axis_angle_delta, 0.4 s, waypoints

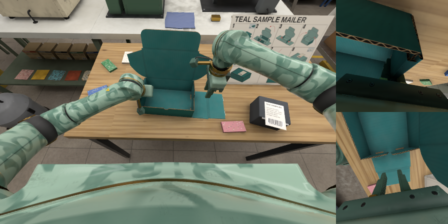R 444 -168 959, 2 1 -100, 100 -5 2, 30. L 496 114 885, 54 -4 -84, 8 100 0, 9. Base. Head 0 62. Camera 117 0 1389, 47 0 -88, 0 -100 0

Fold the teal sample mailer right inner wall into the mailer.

right position: -0.6 -9.3 -3.4; rotation: -0.53 0.14 -0.83 5.0; gripper: 2.6
left position: 0.2 0.0 -0.7; rotation: -0.27 -0.95 0.14 1.9; gripper: 0.0
base: 0.0 0.0 0.0
head: -0.1 -0.1
